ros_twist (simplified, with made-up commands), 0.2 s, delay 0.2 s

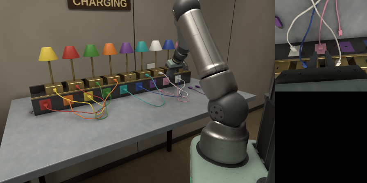R 273 -580 96, 39 -40 -83, 71 70 0, 24. Base. Camera 177 584 377, 24 -92 -32, -97 -25 -3

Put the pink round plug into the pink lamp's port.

twist: {linear: {x: 0.092, y: 0.148, z: 0.057}, angular: {x: -0.01, y: -0.01, z: 0.47}}
gripper: {position: 0.024}
cmd_vel: {linear: {x: 0.000, y: 0.000}, angular: {z: 0.00}}
